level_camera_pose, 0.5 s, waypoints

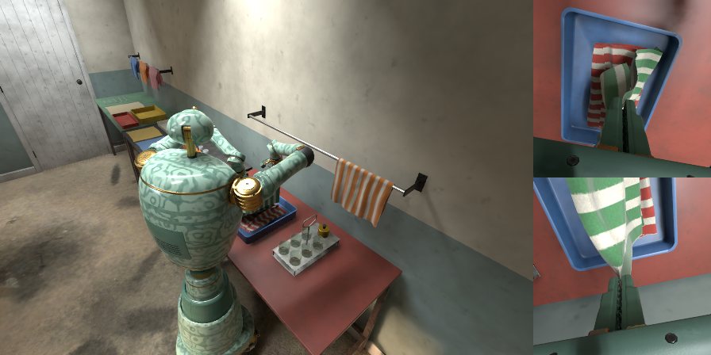R 82 853 1289, 11 99 8, -63 1 77, 2. L -111 842 1141, 10 99 9, -63 -1 78, 2. Base. Camera 1084, 1 55 84, 100 -2 0
R521713572511599508437501577002 L472710535510599509437499578002 B500500500

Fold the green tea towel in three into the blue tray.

R525719567511599508437501577006 L477718529510599509437499578000
